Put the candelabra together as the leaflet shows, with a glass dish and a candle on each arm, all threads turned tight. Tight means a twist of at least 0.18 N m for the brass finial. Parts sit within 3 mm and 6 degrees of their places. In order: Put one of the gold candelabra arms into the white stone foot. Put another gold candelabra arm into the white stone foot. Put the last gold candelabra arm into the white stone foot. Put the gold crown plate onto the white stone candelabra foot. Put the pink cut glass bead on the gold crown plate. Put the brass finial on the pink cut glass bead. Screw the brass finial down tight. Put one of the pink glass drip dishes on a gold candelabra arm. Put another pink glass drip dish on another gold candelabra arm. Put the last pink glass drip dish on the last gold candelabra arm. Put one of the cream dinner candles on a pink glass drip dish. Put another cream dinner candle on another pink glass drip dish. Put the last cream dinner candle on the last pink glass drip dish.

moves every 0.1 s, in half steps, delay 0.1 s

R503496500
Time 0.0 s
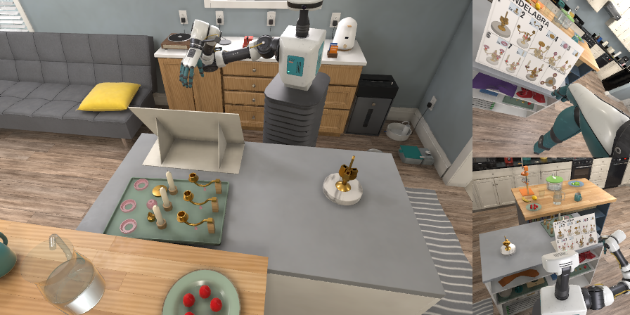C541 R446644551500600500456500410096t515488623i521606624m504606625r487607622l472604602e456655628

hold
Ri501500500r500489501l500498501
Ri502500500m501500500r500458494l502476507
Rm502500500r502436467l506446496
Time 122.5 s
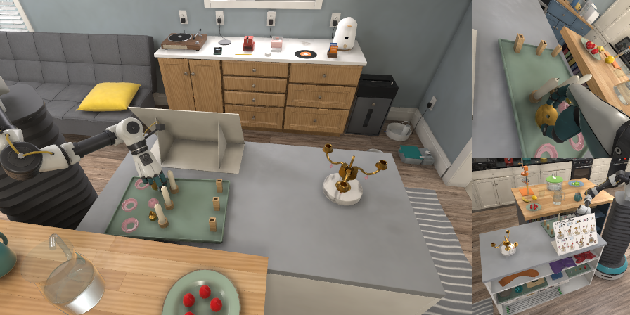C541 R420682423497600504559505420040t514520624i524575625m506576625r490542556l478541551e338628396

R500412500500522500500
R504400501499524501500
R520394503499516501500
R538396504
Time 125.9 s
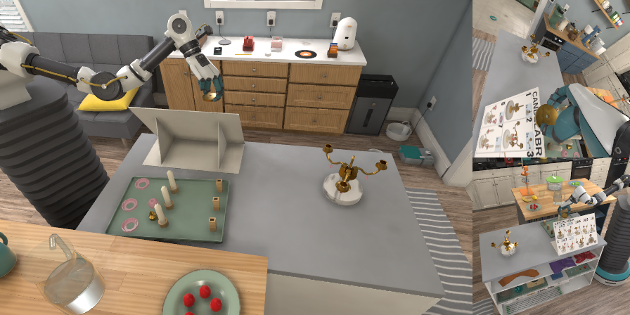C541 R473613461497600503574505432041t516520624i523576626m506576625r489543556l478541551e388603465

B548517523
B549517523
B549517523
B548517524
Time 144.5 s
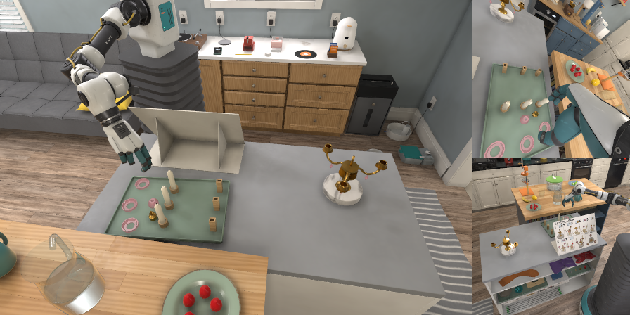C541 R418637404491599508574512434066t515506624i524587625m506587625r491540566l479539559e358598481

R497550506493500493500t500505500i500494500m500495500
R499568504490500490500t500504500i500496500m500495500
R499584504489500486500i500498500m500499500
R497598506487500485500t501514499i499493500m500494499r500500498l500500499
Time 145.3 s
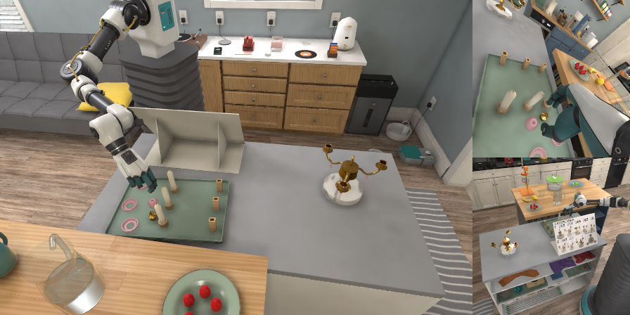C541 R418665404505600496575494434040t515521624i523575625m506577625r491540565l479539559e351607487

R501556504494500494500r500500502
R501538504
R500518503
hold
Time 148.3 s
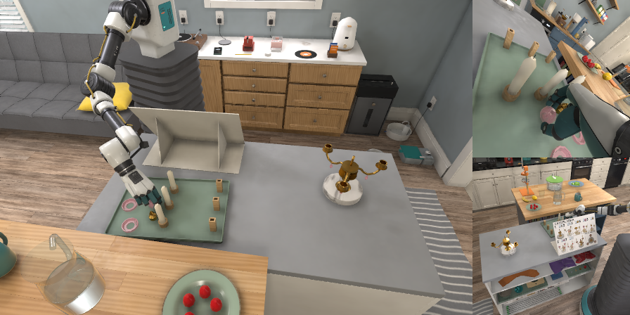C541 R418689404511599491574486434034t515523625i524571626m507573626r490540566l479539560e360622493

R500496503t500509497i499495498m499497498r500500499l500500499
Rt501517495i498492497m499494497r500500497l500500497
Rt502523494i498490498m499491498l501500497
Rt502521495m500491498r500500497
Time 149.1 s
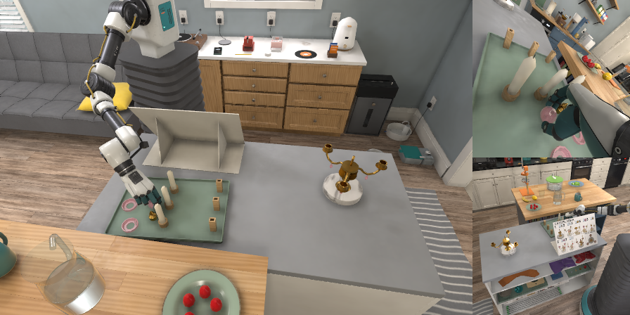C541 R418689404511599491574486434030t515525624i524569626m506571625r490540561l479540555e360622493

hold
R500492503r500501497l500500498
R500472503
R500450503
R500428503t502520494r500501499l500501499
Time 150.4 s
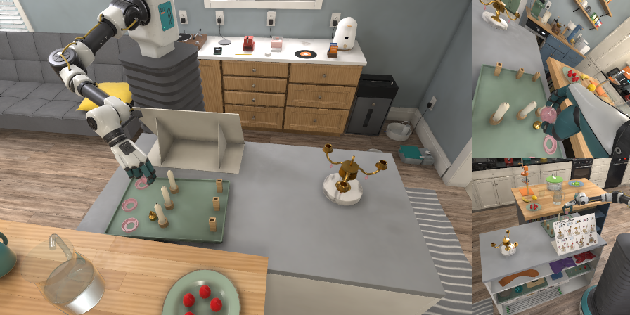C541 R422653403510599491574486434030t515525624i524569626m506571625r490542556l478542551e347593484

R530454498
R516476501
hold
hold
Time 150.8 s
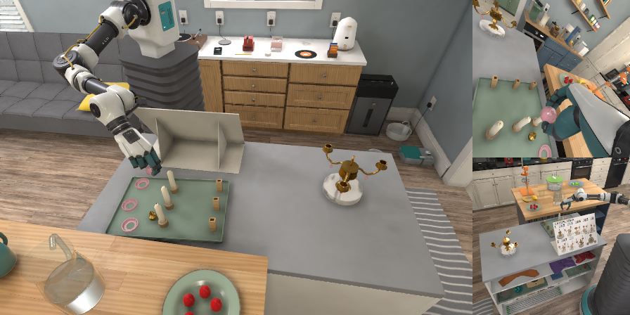C541 R428644402510599491574486434030t515525624i524569626m506571625r490542556l478542551e351597483

hold
hold
hold
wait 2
R499498504 B501500501
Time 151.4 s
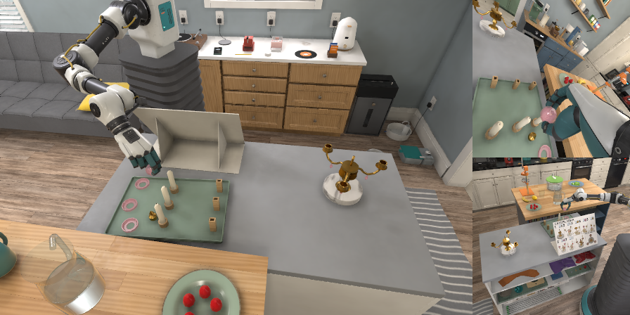C541 R427644402510599491574486434030t515525624i524569626m506571625r490542556l478542551e351597483

B506501504
B513502509
B520503514
R511498500 B527504519
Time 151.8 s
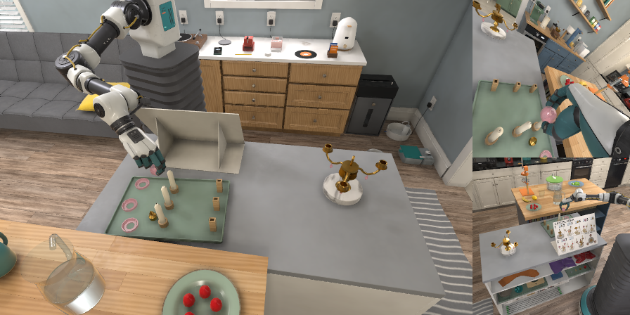C541 R431644402511599491574486435030t515525624i524569626m506571625r490542556l478542551e354596482

B533505523
B538506526
B542507529
B545508532
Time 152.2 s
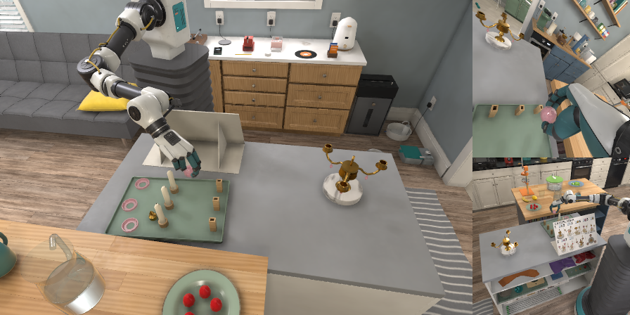C541 R462644400511599492579486441030t515525624i524569626m506571625r490542556l478542551e376597475

B549509534
B550509535
B550509535
R500496503500502500500t503520494i498489497r500501500 B551509536
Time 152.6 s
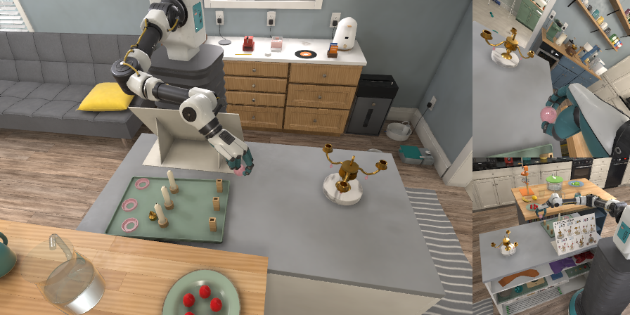C541 R502644400512599493585486449030t515525624i524569626m506571625r490542556l478542551e407597466

R499496504 B549508534
B546508532
B544508531
B540507528
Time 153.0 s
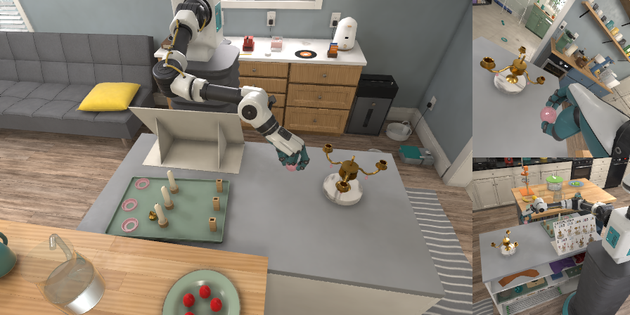C541 R542644405512599494589487457030t516525624i524569625m506571625r490543556l478542551e441597461

B535505524
B529504520
B523504516
B516503512
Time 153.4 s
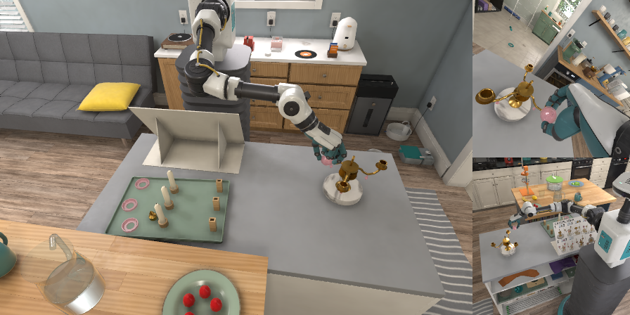C541 R569644411512599495592487463030t516525624i524569625m506571625r490543556l478542551e466596459

B509501507
hold
hold
hold
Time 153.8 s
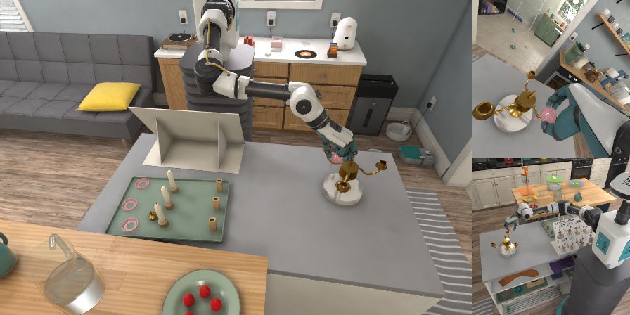C541 R575644412513599495593486465030t516525624i524569625m506571625r490543556l478542551e473596459

hold
hold
hold
hold
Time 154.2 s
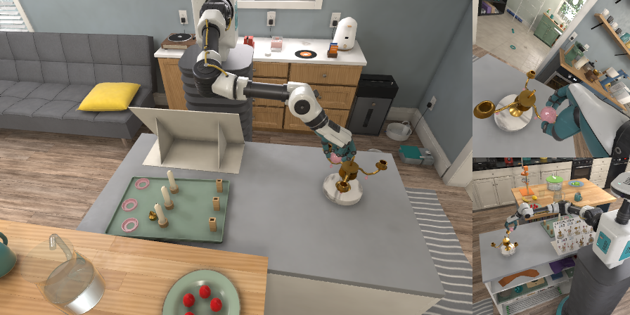C541 R575644412513599495593486465030t516525624i524569625m506571625r490543556l478542551e474597459

hold
hold
R513492510
R531486517
R554480525
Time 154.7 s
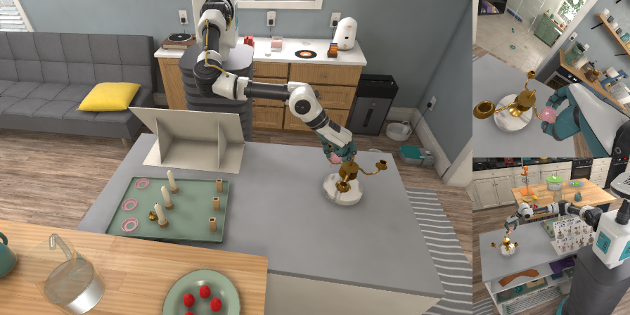C541 R575644413513599495593486465030t516525624i524569625m506571625r490543556l478542551e474598460

R565478528500502500500
R570482532
R561490529t501520494
R537506520
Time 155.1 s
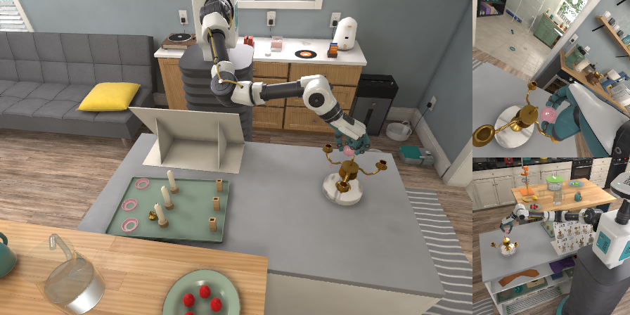C541 R587641418513599496592486464030t516525624i524569625m506571625r490543556l478542551e490612467

R514518508
R500514503
R497502503
hold
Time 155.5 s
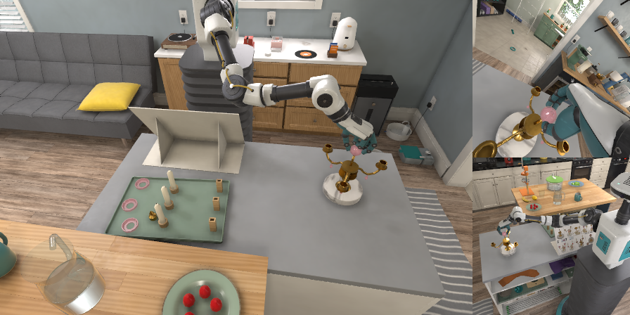C541 R593643420513599496592486464030t515525624i524569625m506571625r490543556l478542551e497616471

hold
hold
hold
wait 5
R497502503
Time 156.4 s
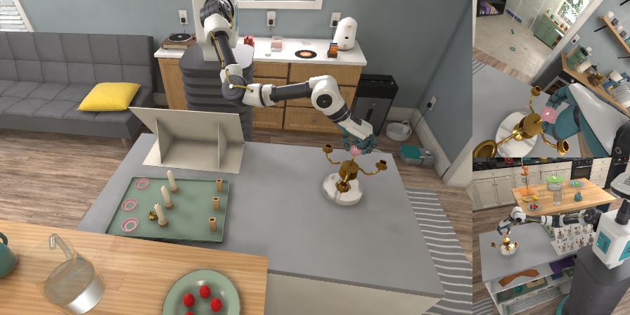C541 R593643420513599495592486464030t515525624i524569625m506571625r490543556l478542551e497616471

R496510501
R497514503
R499510501
hold
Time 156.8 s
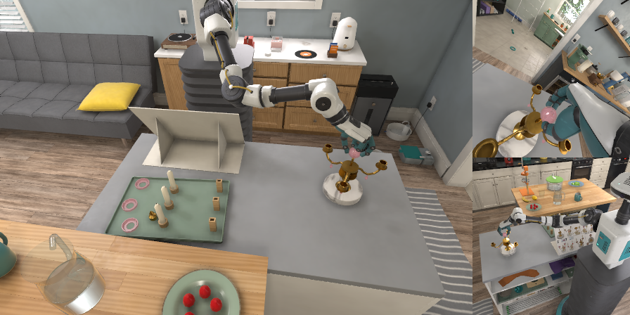C541 R592646420513599495592486464030t515525624i524569625m506571625r490543556l478542551e496617472

hold
R499496504
hold
hold
R497510503
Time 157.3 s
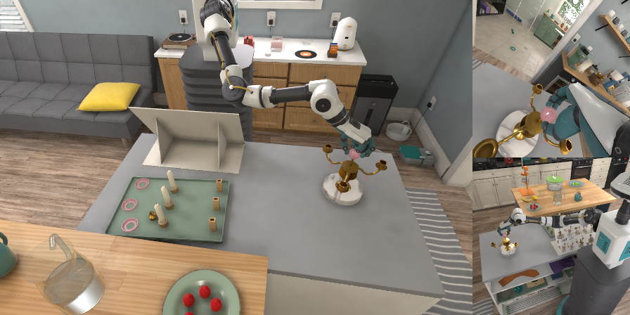C541 R592647420513599495592486464030t515525624i524569625m506571625r490543556l478542551e496617472

R497528503
R499538504
R497538503
R497528503
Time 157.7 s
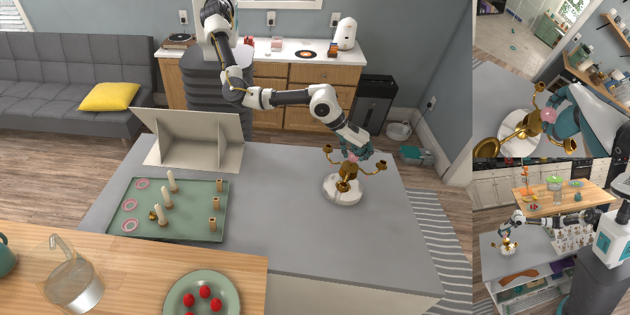C541 R592651420513599495592486464030t515525624i524569625m506571625r490543556l478542551e497619473

R497518503
hold
hold
hold
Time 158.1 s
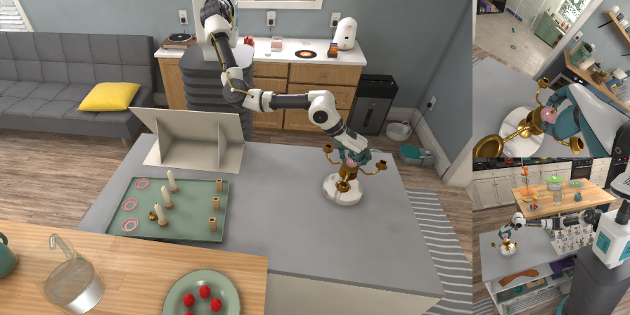C541 R593656420513599495592486464030t515525624i524569625m506571625r490543556l478542551e497621474

R497498503t501515497i499491498m500493498
Rt500505499i499497499m500498499
Rt500499500i500501500m500501500
Rt500497500i500503500m500503500
Rt500495500i500505500m500505500
Rt500489500i500510500m500509500r500498503l501498504
Rt500492500i500508500m500507500r500499503l500499503
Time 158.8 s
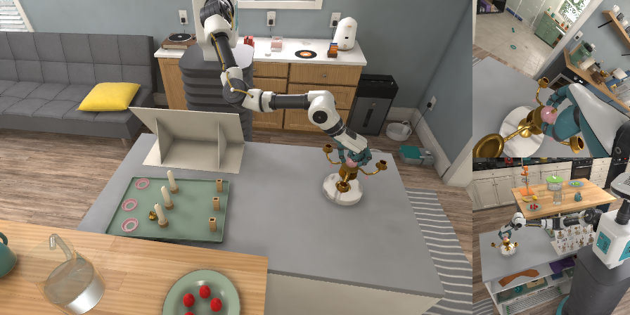C541 R592657420513599495592486464036t515522624i524573626m506575625r490543556l478542551e497621474

Ri500504500m500502500r500498507l501498506
Rr500500504
Rr500499503l500500503
Rr500500502l500500502
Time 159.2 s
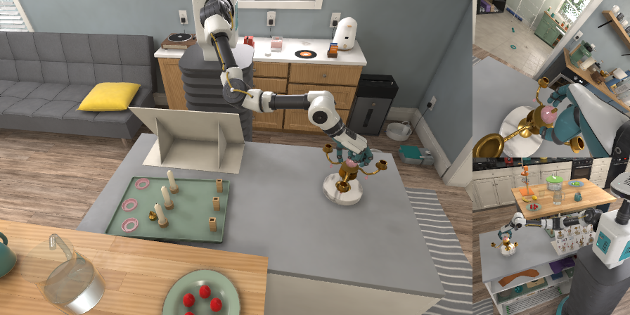C541 R592657420513599495592486464051t515514624i524580626m506581625r490541561l478540555e497621474

Rr500500502l500500502
R500490503r500500502l501499502
R499474504r500500502
R499458504499502501500
R496452504499508501500r500499501
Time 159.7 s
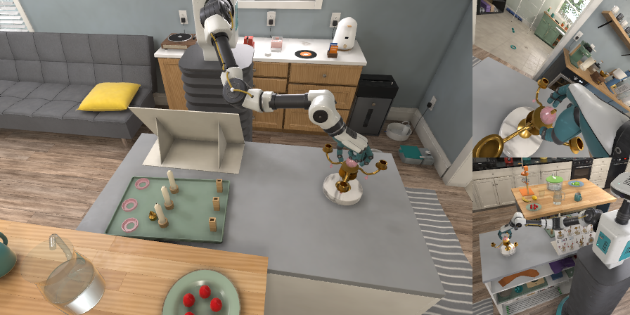C541 R592655420513599495592486464050t515514624i524580626m506579625r490541565l479539559e497620474

R494452506500516500500
R489460506500526500500
R487466507500534500500
R487472510500538500500
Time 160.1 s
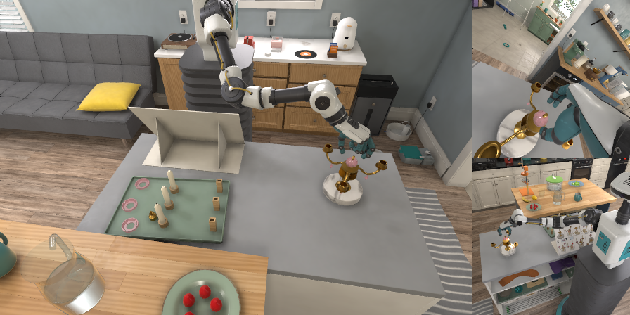C541 R591647420512599494588486455050t515514624i524580626m506579625r490540566l479539559e495619473

R487472510500540500500
R487474510500540500500
R489476509500538500500
R489480509500538500500
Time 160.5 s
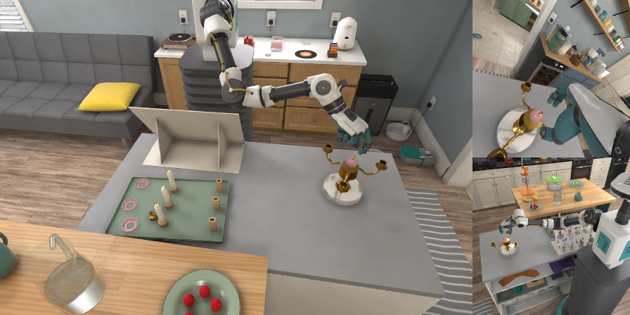C541 R589642421510599491572486432050t515514624i524580626m506579625r490540566l479539559e496621475

R489484509500538500500
R489490511499540501500
R489494511500540503500
R489498509501540501500
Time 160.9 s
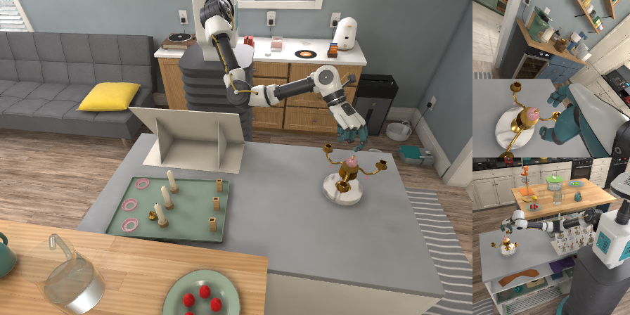C541 R587639422508599488552486415050t515514624i524580626m506579625r490540566l479539559e501625479

R487504507500538500500
R486508509499538501500
R487510510499538501500
R489512509499540501500
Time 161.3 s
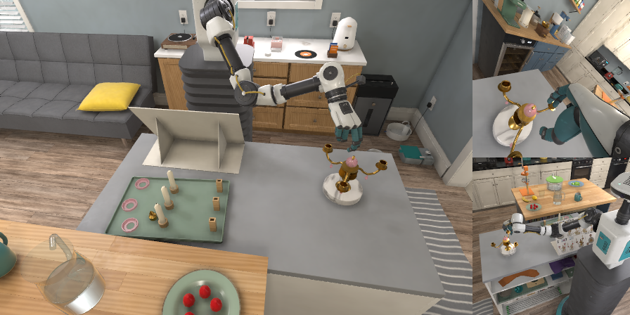C541 R584640424504599487526487404050t515514624i524580626m506579625r490540566l479539559e508627485

R489514509500538500500
R489514509500534500500
R490510507500530500500
R492506506499524501500
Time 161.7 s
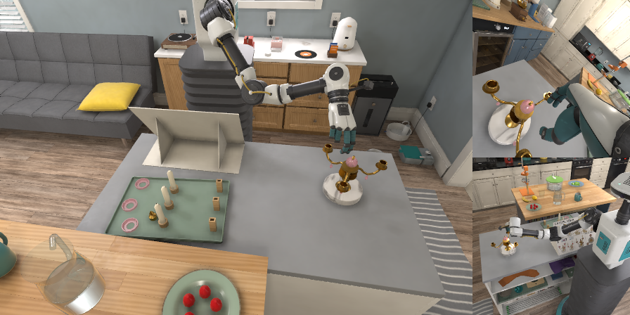C541 R582643425501599487501487401050t515514624i524580626m506579625r490540566l479539559e514628490

R493502504499516501500
R496500504500508500500
hold
hold
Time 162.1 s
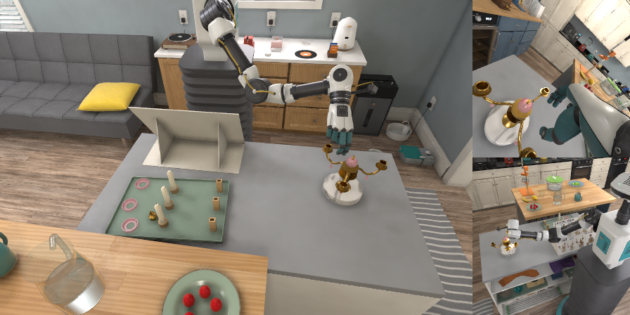C541 R581645425498599487488486402050t515514624i524580626m506579625r490540566l479539559e517628492

hold
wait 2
B497500499
B490500497
B483500494
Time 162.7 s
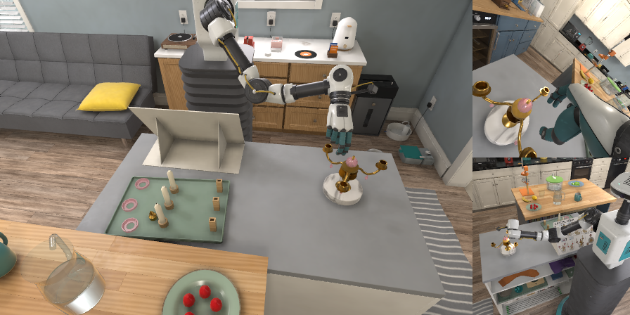C541 R581645425498599487488487402050t515514624i524580626m506579625r490540566l479539559e517628492

B476499492
B469499490
B463499487
B457499485
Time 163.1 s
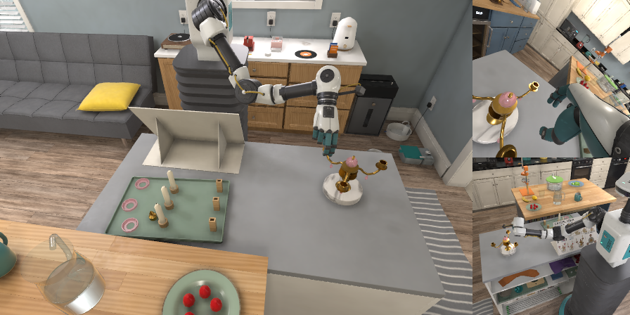C541 R567645424498599487486487402050t515514624i524580626m506579625r490540566l479539559e504628492

B452499484
B446500482
B441500480
B438499478
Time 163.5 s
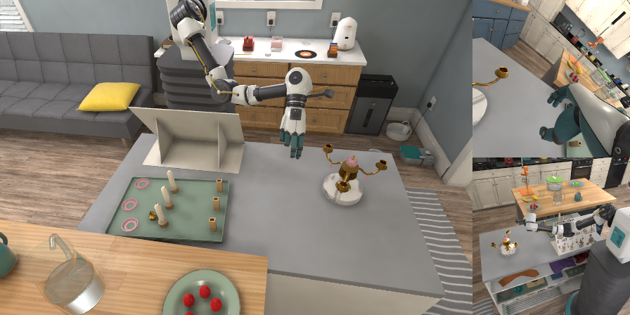C541 R539645422497599487481487403050t515514624i524580626m506579625r490540566l479539559e480628494

B435499477
B431500477
B429500476
B427499475
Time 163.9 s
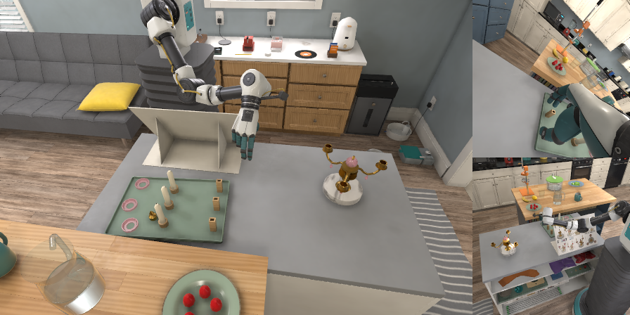C541 R505645422497599487475487404050t515514624i524580626m506579625r490540566l479539559e446628497

B426499475
B427500475
B427500475
B427499475
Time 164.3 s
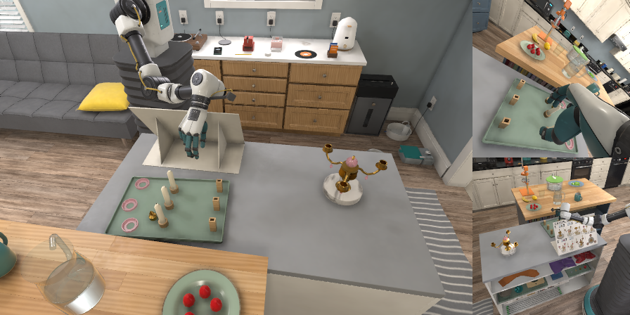C541 R457645425496599487467487406050t515514624i524580626m506579625r490540566l479539559e409628504

B429499476
B433500477
B437500478
B440499480
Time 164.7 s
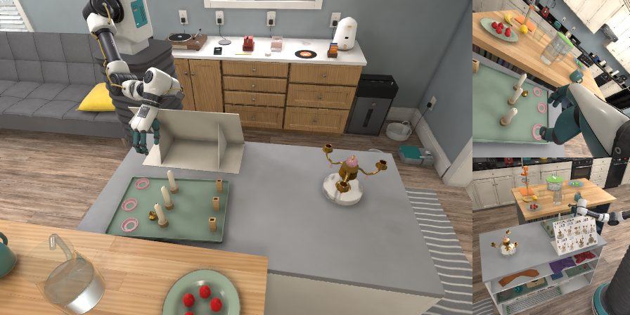C541 R415645431495599488461487409050t515514624i524580626m506579625r490540566l479539559e373628513

B444499481
B449500483
B455500484
B461499487
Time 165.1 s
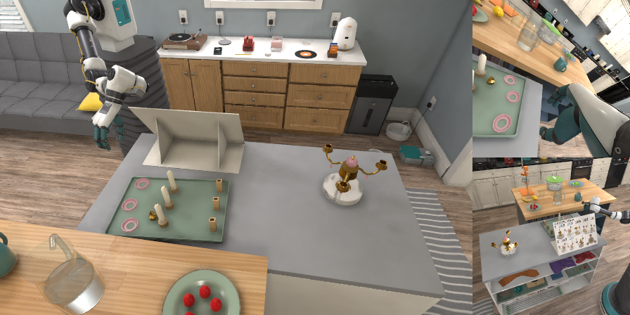C541 R382645438494599488456487411050t515514624i524580626m506579625r490540566l479539559e345628522

B466499489
B473499491
B480500493
B487500495
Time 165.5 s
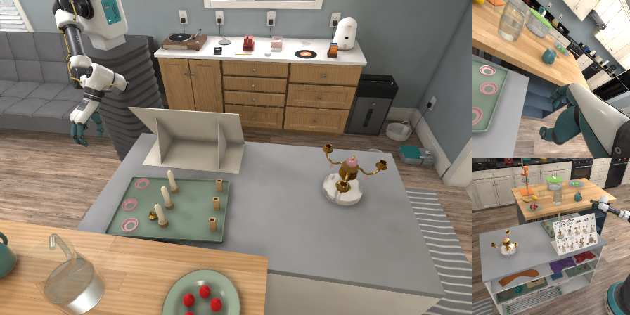C541 R364645443494599488453487413050t515514624i524580626m506579625r490540566l479539559e328628529

hold
B499498501
B500494505
B499489509
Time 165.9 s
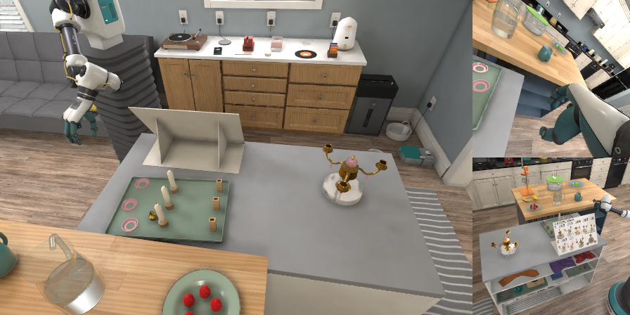C541 R358645444494599488452487413050t515514624i524580626m506579625r490540566l479539559e325628530

B499484513
B498479517
B498474520
B498470523
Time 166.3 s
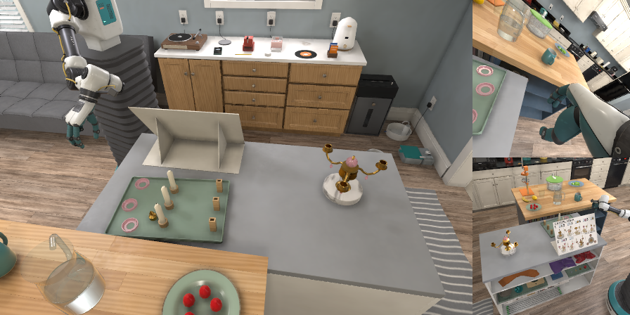C541 R361645441494599488454487412050t515514624i524580626m506579625r490540566l479539559e324628524

B498466527
B498462530
B498459532
B497456534
